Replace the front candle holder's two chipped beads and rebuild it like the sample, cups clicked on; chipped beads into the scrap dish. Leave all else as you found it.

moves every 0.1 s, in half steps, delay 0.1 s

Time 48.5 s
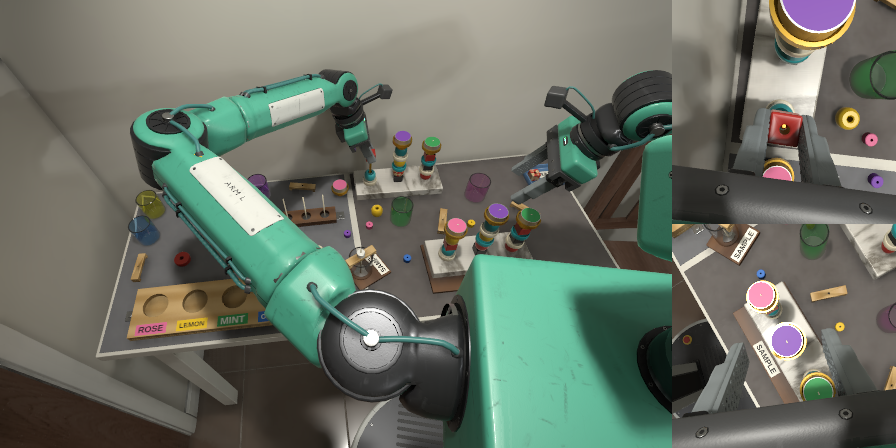C554 R572631366452587514527500596061e686564335 L511668425537593503507500400023e432594355

L500542497
L501528499
L501516496
L501506496
L500500497500500500512
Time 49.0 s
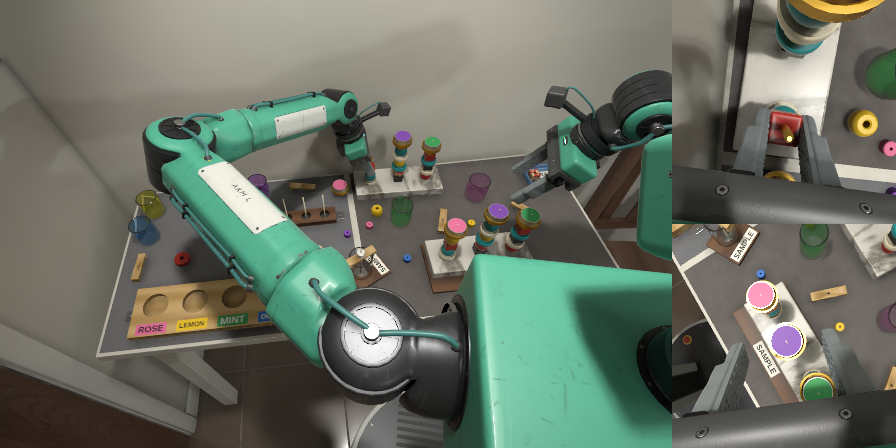C554 R572631366452587514527500596061e687564335 L511678425537593503507500400023e433598357

hold
hold
hold
hold
hold
L501482499
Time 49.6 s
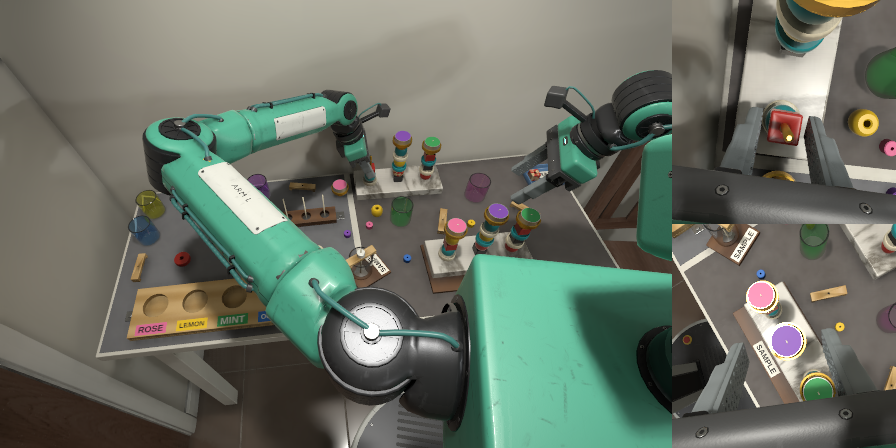C554 R572631366452587514527500596061e687564335 L511678425537593503507500400035e433598357

L503462497
L503438494e495472493
L504422490500498500500
L506426470500494500500
L511446450500490500512
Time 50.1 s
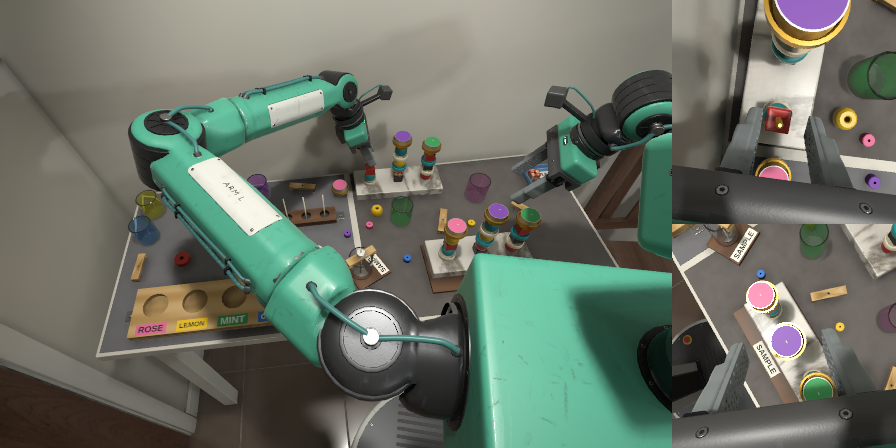C554 R572631366452587513527500596061e686564335 L512664423537593503508500400035e431593355

L509470449500488500500
L508490453500490500500
L509508451500488500500
L510522444500486500500e486498482
L509544449500490500500
